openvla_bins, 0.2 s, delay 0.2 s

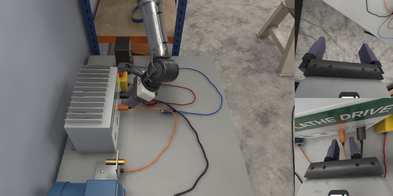R -58 4 758, -62 50 61, -1 -77 63, 30. L 454 56 295, -32 68 66, -32 -73 60, 94. Camera 1569, 1 -63 -78

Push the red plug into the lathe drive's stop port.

150 116 144 128 123 122 80 128 128 128 128 128 128 255
